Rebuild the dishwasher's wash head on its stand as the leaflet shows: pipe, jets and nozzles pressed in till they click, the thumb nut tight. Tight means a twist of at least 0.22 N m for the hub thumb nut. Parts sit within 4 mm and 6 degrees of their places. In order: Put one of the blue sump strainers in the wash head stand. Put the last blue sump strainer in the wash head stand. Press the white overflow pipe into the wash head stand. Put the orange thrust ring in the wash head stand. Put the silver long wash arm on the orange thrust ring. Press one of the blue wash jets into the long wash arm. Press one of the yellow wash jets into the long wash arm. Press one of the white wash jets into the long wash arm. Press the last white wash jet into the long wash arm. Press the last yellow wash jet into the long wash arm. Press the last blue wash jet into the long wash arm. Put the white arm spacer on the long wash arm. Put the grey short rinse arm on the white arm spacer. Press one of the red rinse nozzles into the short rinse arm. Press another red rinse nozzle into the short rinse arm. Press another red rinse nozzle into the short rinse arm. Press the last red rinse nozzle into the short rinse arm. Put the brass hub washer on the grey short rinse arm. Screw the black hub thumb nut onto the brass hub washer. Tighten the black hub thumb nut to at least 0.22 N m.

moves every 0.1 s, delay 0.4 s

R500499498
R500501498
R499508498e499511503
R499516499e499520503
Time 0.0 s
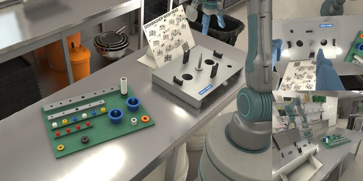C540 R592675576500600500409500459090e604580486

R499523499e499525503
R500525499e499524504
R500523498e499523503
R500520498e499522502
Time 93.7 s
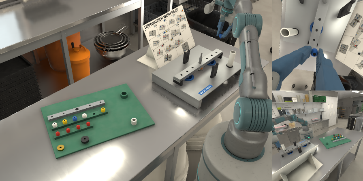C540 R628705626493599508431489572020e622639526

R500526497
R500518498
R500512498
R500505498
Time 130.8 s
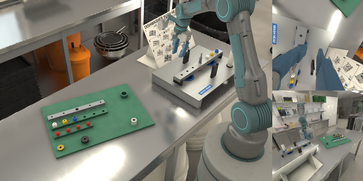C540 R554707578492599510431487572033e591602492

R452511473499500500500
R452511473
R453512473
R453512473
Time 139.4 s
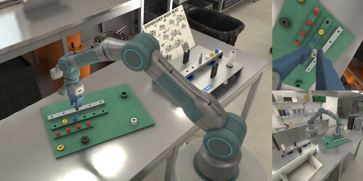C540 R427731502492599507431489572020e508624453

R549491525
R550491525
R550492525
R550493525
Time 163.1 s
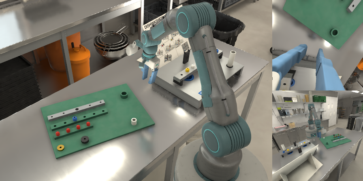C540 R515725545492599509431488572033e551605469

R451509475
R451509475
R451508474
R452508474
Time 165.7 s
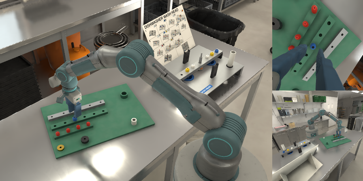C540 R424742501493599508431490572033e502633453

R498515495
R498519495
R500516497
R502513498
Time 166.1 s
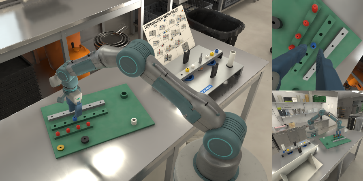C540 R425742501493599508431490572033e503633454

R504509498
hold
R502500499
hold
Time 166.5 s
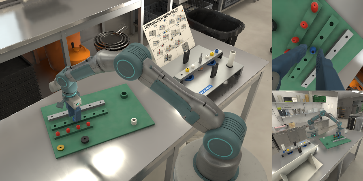C540 R423748500493599508431490572033e500637454

R501498499500500500467
hold
hold
hold
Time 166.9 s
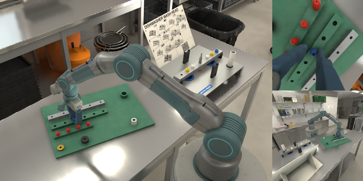C540 R424752499493599508431490572033e500638454

hold
hold
R502496500
R502491500
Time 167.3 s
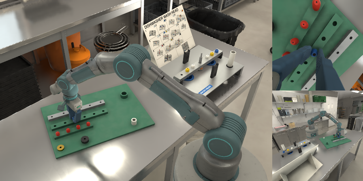C540 R424752499493599508431490572020e500638454

R501486500
R501485499
R501488499
hold
hold
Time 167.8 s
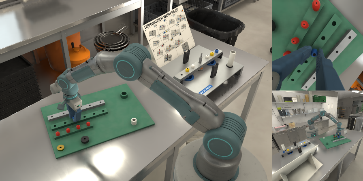C540 R424750499493599508431490572020e500637454

hold
R512494504
R523490510
R536486516
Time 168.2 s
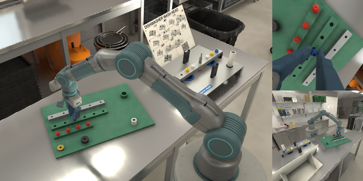C540 R424747499493599508431490572020e501635453

R544485520
R549484522
R550484523500500500500
R550485523
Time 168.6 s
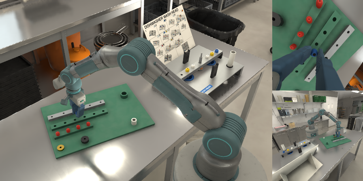C540 R430744502493599508431489572020e504631454

R551486523
R551486523
R551486523
R551487523
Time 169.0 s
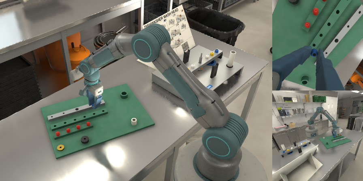C540 R448739510492599508431489572020e515620458

R551487524500500500500
R551487524
R551488524
R551489523
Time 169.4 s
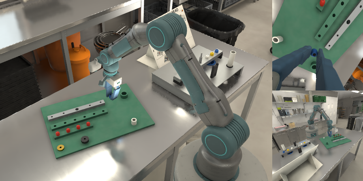C540 R469734520492599508431489572020e528612461

R551489523501500500500
R552490523
R552490524
R551491524
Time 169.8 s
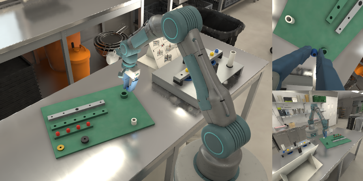C540 R493728532491599508431488572020e540606464

R550491524
R551492524
R551493523
R551494523
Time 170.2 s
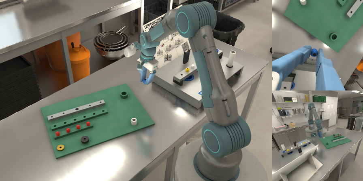C540 R515724542491599509431487571020e552603467

R551495523501500500500
R551498524
R549501523
R543504520
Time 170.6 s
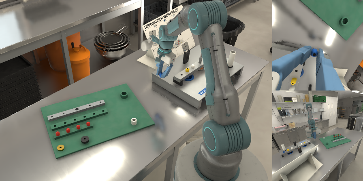C540 R537722553491599509431487571020e562603471

R535505516
R523505510
R513504505
hold
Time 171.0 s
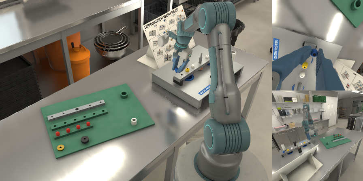C540 R558722563490599509431487571020e572606476

R501499499
hold
hold
hold
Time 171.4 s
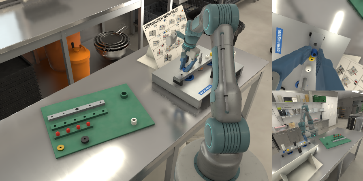C540 R567724567491599509431487571020e576609480

R499499498
R497499498
hold
R498498498
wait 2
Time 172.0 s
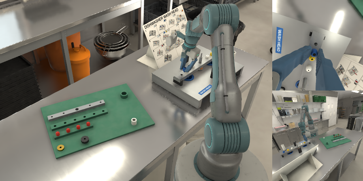C540 R568724567491599509431487571020e577610480

R495500495
R492500491
R492501491
R494501494
R497504497
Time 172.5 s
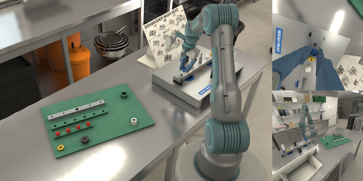C540 R567724567491599509431487571020e576609480

R499504498
R500504499
R500503499
R499504499
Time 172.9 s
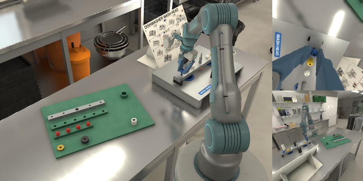C540 R564726564491599509431487571020e575608479

R499505498
R499506498
R500505498
R500503499
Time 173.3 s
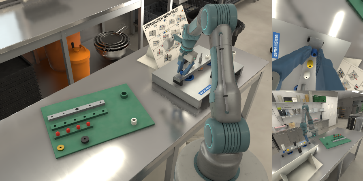C540 R564728564491599509431487571020e575609480

R500503499
hold
R500504499
hold
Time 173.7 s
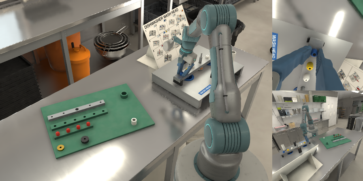C540 R564730564491599510431487571020e575610481

hold
R500499499
R500496499
R500495499
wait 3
R500496499
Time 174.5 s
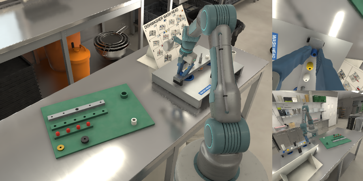C540 R564730564491599509431487571020e575610481

hold
R500496499
hold
hold
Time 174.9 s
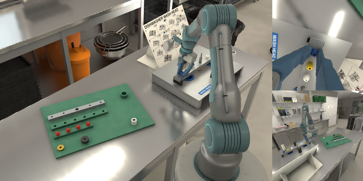C540 R564730564491599509431487571020e575610481

hold
R500491499
R500486499
R499488498
hold
R499498498500500500500
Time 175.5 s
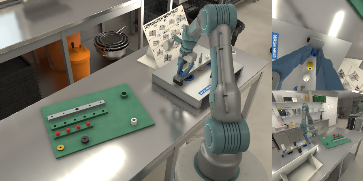C540 R564729564491599509431487571020e575610481

hold
hold
hold
hold
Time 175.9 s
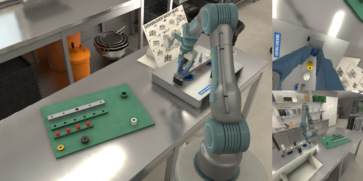C540 R564726564491599510431487571020e575608479

R500500498
R500502498
R500503499
R499503499
R499504499
R500504498
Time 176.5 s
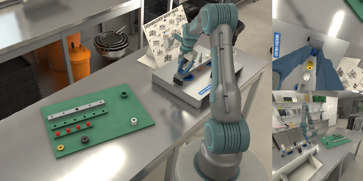C540 R564726564491599510431487571020e575609479

R500504499
R500504499
R499503499
R500504499
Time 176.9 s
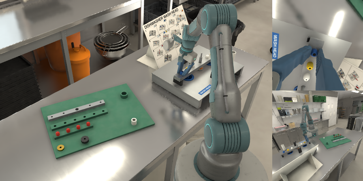C540 R564729564491599510431487571020e575610480

hold
R500505499
hold
hold
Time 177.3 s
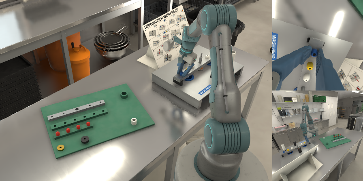C540 R564730564491599510431487571020e575610481

R500500498
R500496498
R500495498
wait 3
R499496499
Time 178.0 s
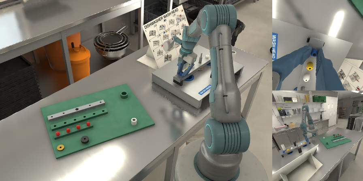C540 R564730564491599509431487571020e575610481

hold
hold
hold
R500491499
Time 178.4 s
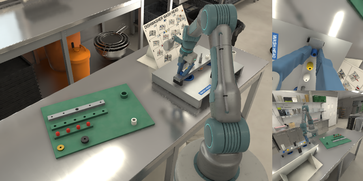C540 R564729564490599509431487571020e575610481

R500486499
R500488498
hold
hold
R499498499
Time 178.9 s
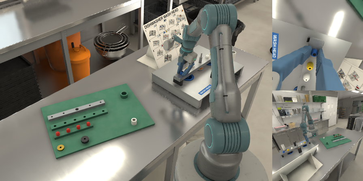C540 R564728564490599509431487571020e575609480

hold
hold
hold
R500499498
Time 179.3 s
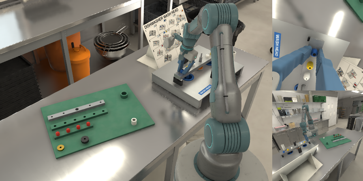C540 R564726564490599510431486571020e575608479

R500502498
R500503498
R499503499
R499504499
R500505499
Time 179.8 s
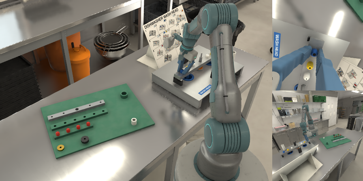C540 R564726564490599510431486571020e575608479

R500505499
R500504499
R500503499
R500505499
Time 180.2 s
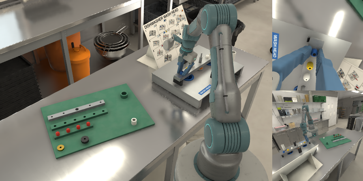C540 R564729564491599510431487571020e575610480

hold
R500506499
hold
hold
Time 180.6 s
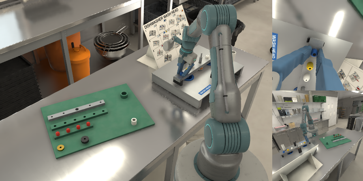C540 R564730564491599510431487571020e575610481

R500501498
R500496498
R500495498
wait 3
R499497499
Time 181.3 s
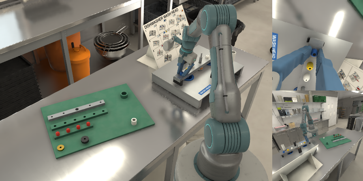C540 R564730564491599509431487571020e575610481

R499496499
hold
hold
hold
R500491499
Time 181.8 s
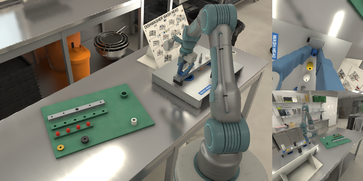C540 R564729564490599509431487571020e575610481

R500486499
R500488498
hold
hold
R499497499
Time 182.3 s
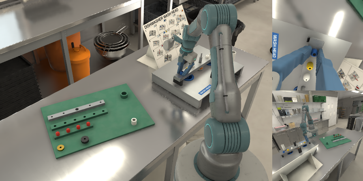C540 R564728564490599509431487571020e575609480

R499497499
R499500498
R500504498
R500506498
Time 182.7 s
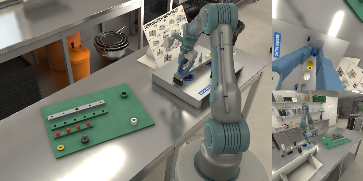C540 R564726564490599510431486571020e575608479

R500505499
R500505499
R500504499
R499502498
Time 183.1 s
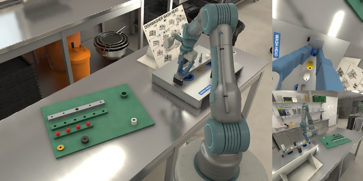C540 R564727564491599510431486571020e575609479

hold
hold
R500500499500500500514
R500500499500500500513
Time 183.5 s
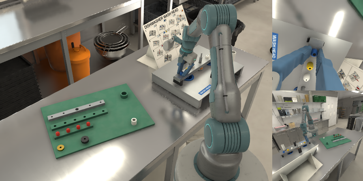C540 R564730564491599509431487571020e575610481

hold
hold
R499493498
R498484499
R495475497
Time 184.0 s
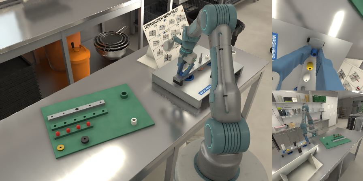C540 R564730564491599510431487571028e575610481

R492471493
R485474483500500499504
R475482473499500499500
R467492465498500499500
